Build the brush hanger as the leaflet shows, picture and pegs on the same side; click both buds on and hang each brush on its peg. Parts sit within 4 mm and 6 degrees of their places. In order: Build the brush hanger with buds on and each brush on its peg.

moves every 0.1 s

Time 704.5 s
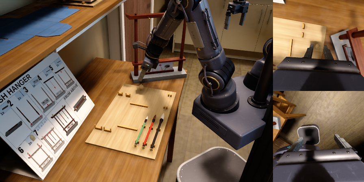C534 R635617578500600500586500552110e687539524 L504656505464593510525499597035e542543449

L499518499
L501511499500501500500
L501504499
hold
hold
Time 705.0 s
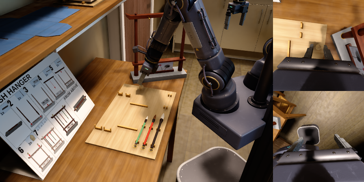C534 R635617578500600500586500552110e687539524 L504660504464593510527500596035e538544452

L500508500
L500517500
L501521500
L501519499
L501513499
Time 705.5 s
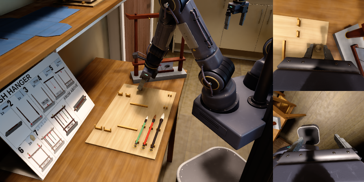C534 R635617578500600500586500552110e687539524 L504669504464593510527500596035e533547457

L501508499
hold
hold
hold
L501499500500500501465
hold
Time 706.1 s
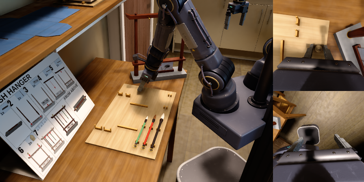C534 R635617578500600500586500552110e687539524 L504670504464593510527500596035e531549459

L500500499
L500500499
hold
hold
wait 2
L500488499
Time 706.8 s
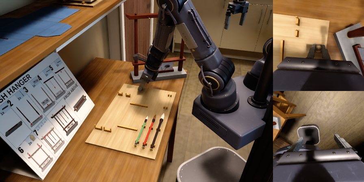C534 R635617578500600500586500552110e687539524 L504670504463592510527500596022e531549459

L501475499
L501461500500501500500
L501452500501501500500
L501447500501501501500
L501445500502501501500
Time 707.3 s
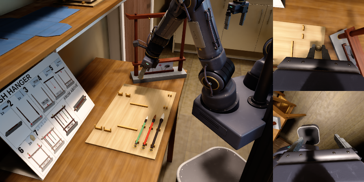C534 R635617578500600500586500552110e687539524 L504650504463592512528499596022e545541446

L500443500502502500500
L498444499502502500500
L498444500
L498444502501501500500
L498444507
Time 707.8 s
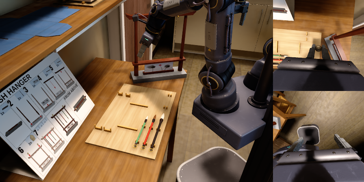C534 R635617578500600500586500552110e687539524 L504621505463591515531497595022e561539432

L498445511500500499500
L499446516499500499500
L500449518
L500450521498499500500
L500451524
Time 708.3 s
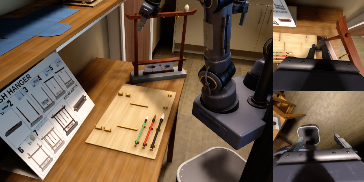C534 R635617578500600500586500552110e687539524 L503593513464592514531497595022e558539434

L499454529498498500500
L500459533
L499474535499498500500
L499489531499498500500
L499503520
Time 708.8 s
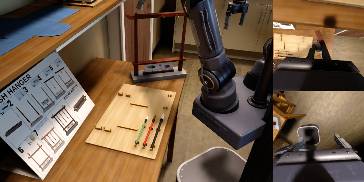C534 R635617578500600500586500552110e687539524 L503576530464593511528500596022e545541451

L500510508
L500508500
hold
hold
hold
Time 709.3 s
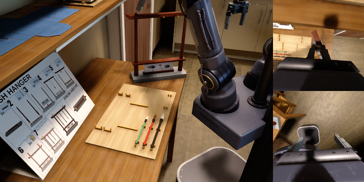C534 R635617578500600500586500552110e687539524 L503579532464593510528500596022e544541452

L491502502
L484504504
L486505503
L495505501
L500505499
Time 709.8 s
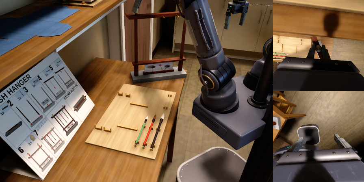C534 R635617578500600500586500552110e687539524 L498582534464593510528500596022e542542454

L501506499
hold
L501501499
hold
hold
L501503499
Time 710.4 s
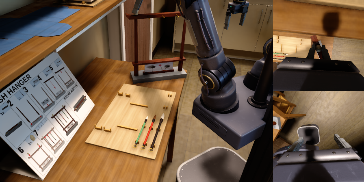C534 R635617578500600500586500552110e687539524 L498583533464593510528500596022e543542454

L501506499
L500508499
L500510499
hold
hold
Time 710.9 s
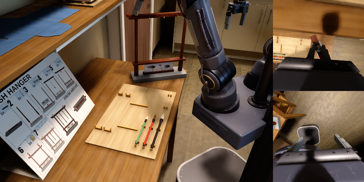C534 R635617578500600500586500552110e687539524 L498584533463592511528499596022e543542453

L500502500
L500496500
L500494499
hold
L501496498
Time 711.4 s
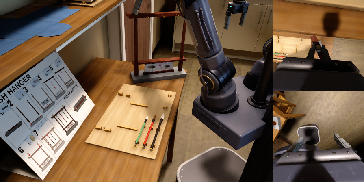C534 R635617578500600500586500552110e687539524 L498583533464593511528500596022e543542454

hold
hold
hold
L501501499
L501504499500500500516
hold
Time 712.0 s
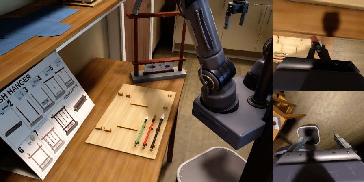C534 R635617578500600500586500552110e687539524 L498584533464593511528500596022e543542454

L501501499
L501500499
hold
hold
hold
hold
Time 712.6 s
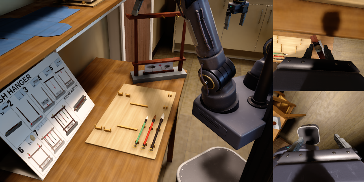C534 R635617578500600500586500552110e687539524 L498584533464593510528500596038e543542454

hold
L501486499
L501472499
L501465499
L501470499
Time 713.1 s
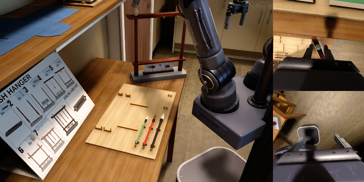C534 R635617578500600500586500552110e687539524 L498574533464593511528500596038e542542455

L500481499
hold
L500499499
hold
B500499501
B499495507
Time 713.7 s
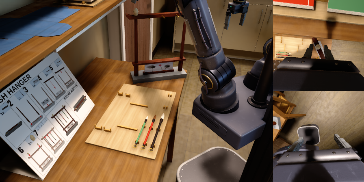C534 R635617578500600500586500552110e687539524 L498571533464593510528500596038e542542457

B498488520
B497479535
B497470547
B497463558
B496457567
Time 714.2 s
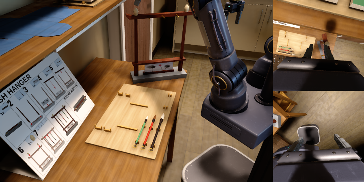C534 R631617583500600500578500563110e690539536 L501571521463593506515500599038e555542451

B496453575
B496451578
B496452576
B496454574
B496458567
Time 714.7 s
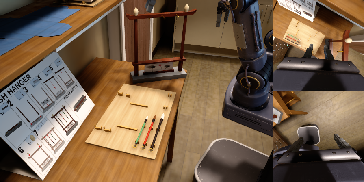C534 R621617592500600500558500581110e691539563 L513571497463593495488500599038e583542444

B496464558
B497471546
B498479534
B499489518
hold
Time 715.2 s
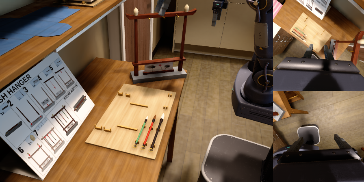C534 R614618596500600500545500589110e688539577 L522571486464593490473500596038e599542444

hold
hold
hold
hold
L500517485502495498484
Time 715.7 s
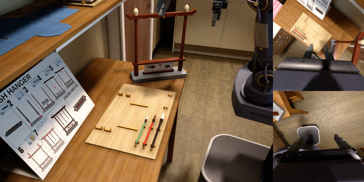C534 R614617595500600500545500589110e688539577 L522571485464593490473500596038e599542443

L499534471505489495500
L499543463506486494500
L499544463506486494500
L500542465506487494500
L500542465506487494500
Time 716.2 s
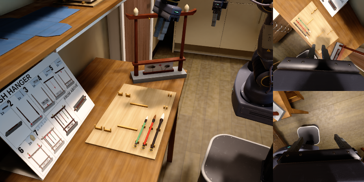C534 R614617595500600500545500589110e688539577 L520591468475597492452495588022e604542437

L499542465505487494500
L499542465505486494500
L499542465506486495500
L499542465506487495500
L499543465506487494500
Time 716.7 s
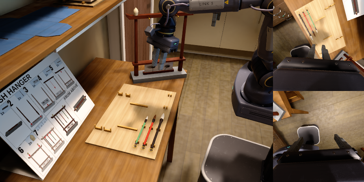C534 R614617595500600500545500589110e688539577 L519614450487599498432493573022e603543435

L499542465506486494500
L499543465505486494500
L499541466505487495500
L499541466505487495500
L498541465506487494500
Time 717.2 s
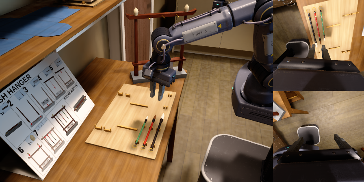C534 R614617595500600500545500589110e688539577 L518636432497600506416495553022e593549431

L498542466506486494500
L498542466505486495500
L499541469505488495500
L500540473504490496500
L500529484502494498500
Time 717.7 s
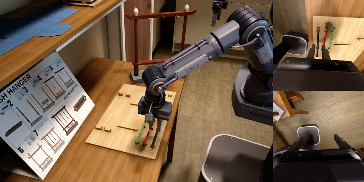C534 R614617595500600500545500589110e688539577 L517658416505599516406500533022e581562423

L501517495
L501507500500499500500
hold
hold
hold
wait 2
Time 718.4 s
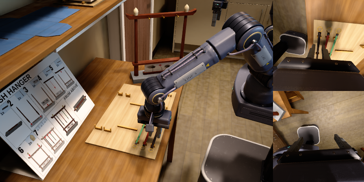C534 R614617595500600500545500589110e688539577 L517663414505598517405500530022e579565422

L501498501
hold
hold
hold
L502507500
L502514500
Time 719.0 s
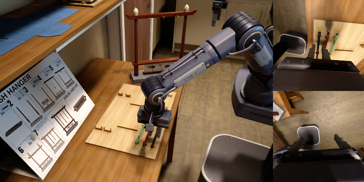C534 R614617595500600500545500589110e688539577 L517664415505598516405500530022e578565422

L501516500
L501513500
L501509500
L501506500
hold
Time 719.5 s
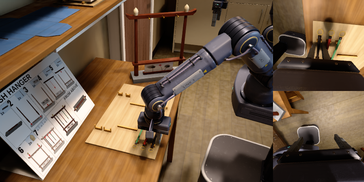C534 R614617595500600500545500589110e688539577 L517671414505598517405500530022e576568421

hold
L501499501500500500478
hold
hold
hold
hold
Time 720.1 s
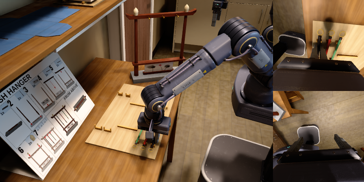C534 R614617595500600500545500589110e688539577 L517671415506598517405500530008e576568421

hold
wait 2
L501487500
L501475500
L502470503500497499500
L503475508501494496500
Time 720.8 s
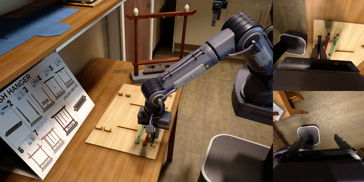C534 R614617595500600500545500589110e688539577 L517663415506598517404501529007e579565422

L504482515502490492500
L505488520503487489500
L506492523503485488500
L506492523503484488500
L507492524503484488500
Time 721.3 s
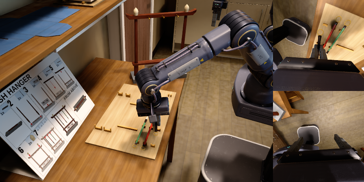C534 R614617595500600500545500589110e688539577 L519657425519595524402518506007e576565426

L506491524503484488500
L506491524503484488500
L506491524503485488500
L506491523503485488500
L506491524503485488500
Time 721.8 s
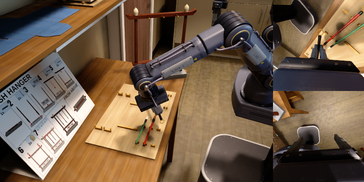C534 R614617595500600500545500589110e688539577 L522653437530588535410539481007e573566429

L506491524503485488500
L505491524503484488500
L505490524503484488500
L505490524503485488500
L505490523502485488500
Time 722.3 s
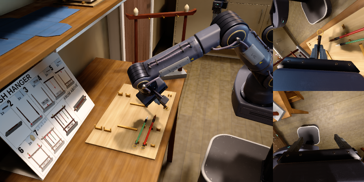C534 R614617595500600500545500589110e688539577 L524648449537579549429558460007e572567431

L504489524502484487500
L503489523503485487500
L503489523503485487500
L503489522502485487500
L503487523502485486500
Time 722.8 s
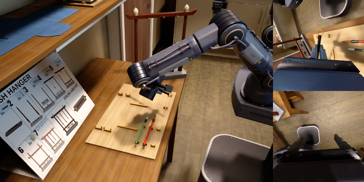C534 R614617595500600500545500589110e688539577 L525643461539568562458573447007e571566432

L502487522502486486500
L501488522502486486500
L501488521502486486500
L501487520502486486500
L501487521503486486500
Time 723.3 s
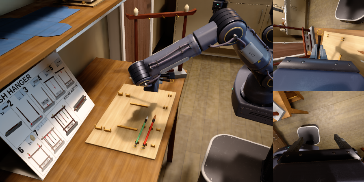C534 R614617595500600500545500589110e688539577 L526637473538556574492581442007e571565434

L501487521503486486500
L500487521502487486500
L500488520502487486500
L500487520502486486500
L500486520502486486500
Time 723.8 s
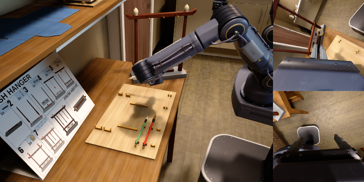C534 R614617595500600500545500589110e688539577 L525631483531544584527581448007e573563435

L499486520502487485500
L498486520502487485500
L497486519502487485500
L498485519503487485500
L498485518503488485500
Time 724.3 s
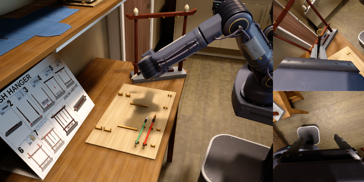C534 R614617595500600500545500589110e688539577 L524624494521533592559571461007e576559437

L497485518503488484500
L497485518503488484500
L496485517503488485500
L496484517503488485500
L496484517503488485500
